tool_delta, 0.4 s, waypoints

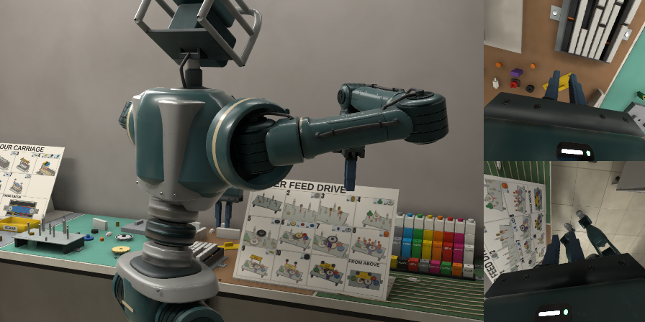R 259 293 1423, -1 100 -1, -4 -1 -100, 19. L -53 510 1853, -4 100 -9, -94 0 34, 19. Base. Camera 1408, 0 17 99, 100 -1 0

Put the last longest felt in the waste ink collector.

R500500500 L445477493499489500500 B500500500
